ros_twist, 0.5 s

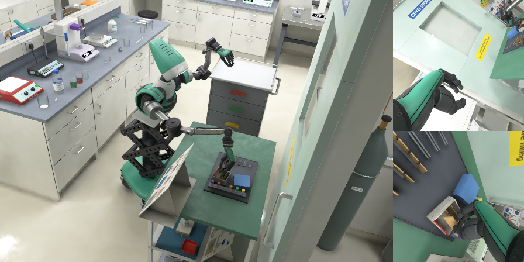R 664 -415 79, -39 -52 -76, 91 -11 -39, 0, tips 15 41 124, 24 53 125, 6 54 125, -11 43 56, -22 42 51. L 425 330 382, 60 6 -80, -70 53 -48, 20, tips 15 -29 124, 24 -65 125, 7 -64 125, -10 -40 67, -22 -39 60. Base. Camera 989 -1858 1386, -27 77 -58, 92 39 9

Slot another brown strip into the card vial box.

right_twist: {linear: {x: 0.000, y: 0.003, z: -0.003}, angular: {x: 0.02, y: -0.01, z: 0.02}}
right_gripper: {position: 0.000}
right_thumb: {thumb_x: 0.000, thumb_y: 0.000, thumb_z: 0.000}
right_index: {index_x: 0.000, index_y: 0.000, index_z: 0.000}
right_middle: {middle_x: 0.000, middle_y: 0.000, middle_z: 0.000}
right_ring: {ring_x: 0.000, ring_y: 0.000, ring_z: 0.000}
right_little: {little_x: 0.000, little_y: 0.000, little_z: 0.000}
left_twist: {linear: {x: 0.000, y: 0.000, z: 0.000}, angular: {x: 0.00, y: 0.00, z: 0.00}}
left_gripper: {position: 0.020}
left_thumb: {thumb_x: 0.000, thumb_y: 0.000, thumb_z: 0.000}
left_index: {index_x: 0.000, index_y: 0.000, index_z: 0.000}
left_middle: {middle_x: 0.000, middle_y: 0.000, middle_z: 0.000}
left_ring: {ring_x: 0.000, ring_y: 0.000, ring_z: 0.000}
left_little: {little_x: 0.000, little_y: 0.000, little_z: 0.000}
cmd_vel: {linear: {x: 0.000, y: 0.000}, angular: {z: 0.000}}
